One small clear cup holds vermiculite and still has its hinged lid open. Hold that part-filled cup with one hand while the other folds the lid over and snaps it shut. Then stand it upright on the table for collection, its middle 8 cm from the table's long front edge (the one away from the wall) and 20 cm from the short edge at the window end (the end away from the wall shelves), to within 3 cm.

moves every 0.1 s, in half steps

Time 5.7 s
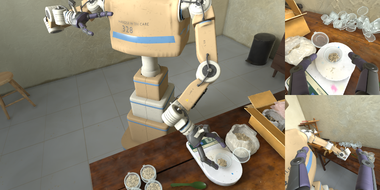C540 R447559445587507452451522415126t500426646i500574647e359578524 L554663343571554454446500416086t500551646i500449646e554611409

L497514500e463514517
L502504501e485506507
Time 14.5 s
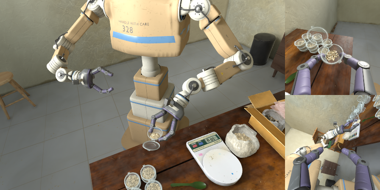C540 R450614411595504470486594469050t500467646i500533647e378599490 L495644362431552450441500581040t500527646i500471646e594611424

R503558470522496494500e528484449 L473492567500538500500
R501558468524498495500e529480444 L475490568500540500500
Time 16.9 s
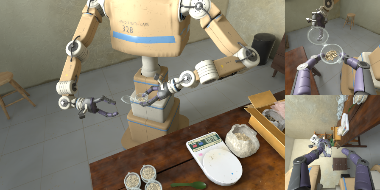C540 R450640397597505476495600501050t500467646i500533647e405597465 L484638407416551519522500598040t500527646i500471646e593603416

R524498505
R532494507500500503500
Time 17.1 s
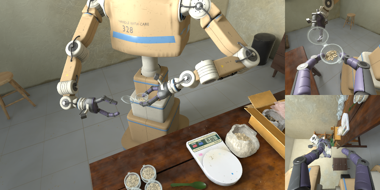C540 R453640397597505476495600501050t500467646i500533647e404597465 L484638407416551519522500598040t500527646i500471646e593603416

R541490508e471500513
R545482513e470504517
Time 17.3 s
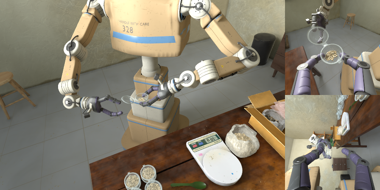C540 R456639397597506477494600501050t500467646i500533647e401597467 L485638407416551519522500598040t500527646i500471646e593603416

R548478516502500501500
R547478517
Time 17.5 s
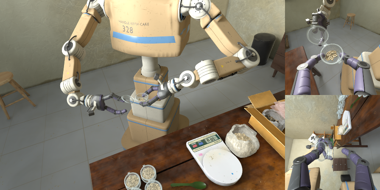C540 R462637399597507477493600502050t500467646i500533647e398598469 L484638407416551519522500598040t500527646i500471646e593603416

R547484520
R548490523
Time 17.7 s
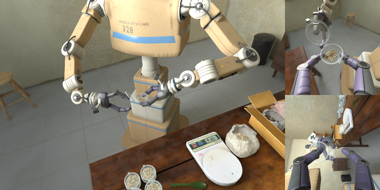C540 R468636400597507477493600502050t500467646i500533647e396599471 L484638407416551519522500598040t500527646i500471646e593603416

R549496524
R548504523
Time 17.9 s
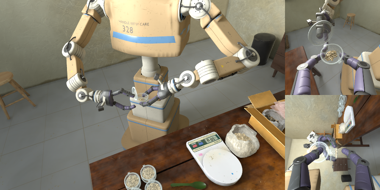C540 R473636403597507477493600502050t500467646i500533647e396601473 L485638407416551519522500598040t500527646i500471646e593603416

R546512522
R540514520
